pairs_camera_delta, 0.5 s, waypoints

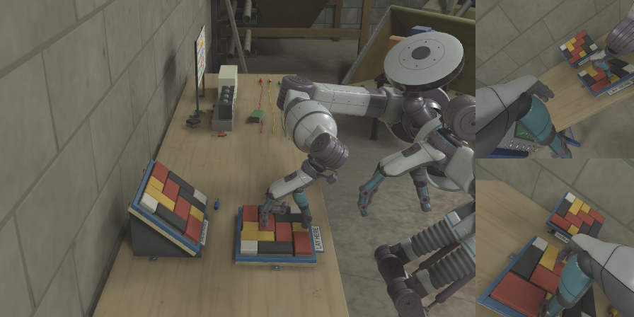R 132 187 1565, -3 91 41, -100 -4 1, 67, tips 24 -5 150, 21 110 155, 8 54 93. L 360 107 1228, 0 90 43, 100 -1 1, 119, tips 21 14 152, 30 -130 154, 6 -130 154. Base. Camera 914, 0 -90 -43

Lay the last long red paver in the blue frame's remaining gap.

R: position x=-10 y=-90 z=+57 rotation rx=+0.4 ry=-0.1 rz=-0.2 grip=-11 thumb thumb_x=-3 thumb_y=+11 thumb_z=+3 index index_x=+0 index_y=+0 index_z=+0 middle middle_x=+0 middle_y=+0 middle_z=+0 | L: position x=+2 y=-1 z=+0 rotation rx=+0.0 ry=-0.1 rz=+0.1 | base forward=+0 left=+0 turn_left=+0.0
